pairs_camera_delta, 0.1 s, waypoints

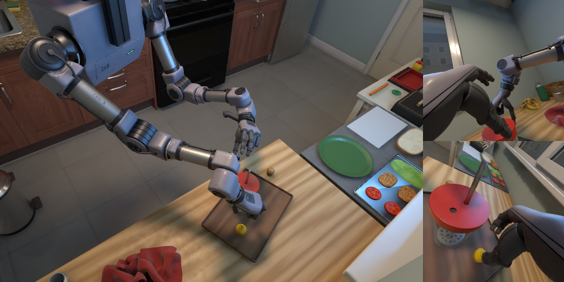R 121 245 977, -7 67 74, 99 -1 11, 52, tips 15 13 124, 23 80 125, 5 80 125, -11 40 66, -27 38 59. L 101 43 991, -26 95 -17, -24 10 97, 96, tips 15 12 123, 26 -106 124, 5 -106 125, -11 -40 66, -27 -38 59. Base. Camera 998, 7 -67 -74

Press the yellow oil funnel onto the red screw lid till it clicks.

R: position x=+0 y=+0 z=+0 rotation rx=+0.0 ry=-0.4 rz=-0.3 grip=-1 thumb thumb_x=+0 thumb_y=+0 thumb_z=+0 index index_x=+0 index_y=+0 index_z=+0 middle middle_x=+0 middle_y=+0 middle_z=+0 ring ring_x=+0 ring_y=+0 ring_z=-1 little little_x=+0 little_y=+0 little_z=+0 | L: position x=+0 y=+0 z=-1 rotation rx=+0.1 ry=+0.4 rz=+0.0 thumb thumb_x=+0 thumb_y=+0 thumb_z=+0 index index_x=+0 index_y=+0 index_z=+0 middle middle_x=+0 middle_y=+0 middle_z=+0 ring ring_x=+0 ring_y=+0 ring_z=+0 little little_x=+0 little_y=+0 little_z=+0 | base forward=+0 left=+0 turn_left=+0.0
